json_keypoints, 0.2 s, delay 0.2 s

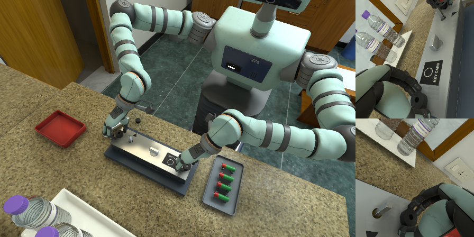R 626 -257 81, -1 1 -100, 93 -36 -1, 29, tips 14 19 104, 20 61 105, 4 61 105. L 596 5 82, 0 2 -100, -84 54 1, 30, tips 12 -18 104, 20 -61 105, 6 -61 105. Base. Camera 852 72 646, -56 -27 -79, -52 85 8
{"right": {"points": [626.9, -258.1, 200.7, 603.2, -248.1, 80.9, 649.0, -266.0, 80.5], "thumb": [14.1, 18.9, 103.8], "index": [20.3, 60.9, 105.2], "middle": [4.4, 60.5, 105.0]}, "left": {"points": [596.8, 2.9, 201.7, 575.1, 18.4, 82.0, 617.4, -8.7, 81.4], "thumb": [12.0, -18.1, 104.1], "index": [20.4, -60.6, 104.7], "middle": [5.6, -61.2, 104.9]}, "base": [0.0, 0.0, 0.000]}

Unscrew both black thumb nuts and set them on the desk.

{"right": {"points": [627.9, -256.4, 201.0, 622.0, -235.6, 81.0, 632.9, -277.3, 81.1], "thumb": [12.7, 21.2, 104.8], "index": [20.3, 56.9, 105.2], "middle": [5.7, 57.0, 105.0]}, "left": {"points": [598.1, 6.0, 202.3, 597.0, 28.4, 82.4, 599.6, -15.7, 82.3], "thumb": [12.5, -20.7, 104.1], "index": [20.4, -58.1, 104.7], "middle": [5.6, -57.4, 104.9]}, "base": [-0.1, 0.1, 0.000]}
